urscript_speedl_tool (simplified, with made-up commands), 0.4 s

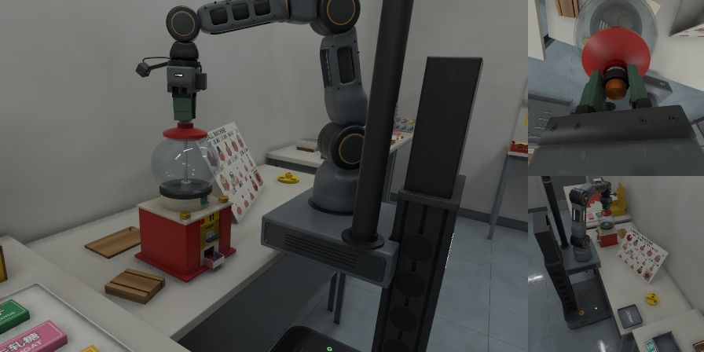R -176 99 797, 1 100 0, 1 0 100, 33. Base. Camera 464, 2 29 96, 100 -5 0

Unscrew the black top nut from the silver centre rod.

speedl(in_tool([0.000, 0.000, 0.000, 0.00, 0.02, 0.01]), a=5)
rq_move(137)
set_base([0.000, 0.000, 0.000])
